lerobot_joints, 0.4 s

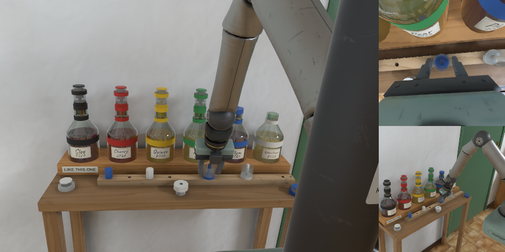R joints -18 40 -9 117 14 3 1, 557 81 786, 34 -1 -94, -3 -100 0, 49. Torso joints 496. Base. Camera -205 273 1228, 92 -14 -35, -13 -99 6
{"j1.pos": -17.9, "j2.pos": 40.3, "j3.pos": -8.6, "j4.pos": 117.2, "j5.pos": 13.7, "j6.pos": 3.4, "j7.pos": 0.6, "grip.pos": 44, "t1.pos": 495.6, "forward.pos": 0.0, "left.pos": 0.0, "turn_left.pos": 0.0}

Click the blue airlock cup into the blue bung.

{"j1.pos": -17.4, "j2.pos": 41.3, "j3.pos": -7.9, "j4.pos": 117.0, "j5.pos": 13.7, "j6.pos": 2.4, "j7.pos": 0.6, "grip.pos": 44, "t1.pos": 495.6, "forward.pos": 0.0, "left.pos": -0.1, "turn_left.pos": 0.0}
